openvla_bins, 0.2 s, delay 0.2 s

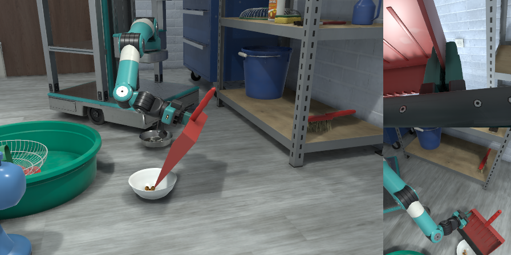R 7 -21 1227, 94 35 -6, 19 -33 92, 3. Camera 607, 0 -94 -34

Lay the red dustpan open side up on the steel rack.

137 105 163 129 90 137 0
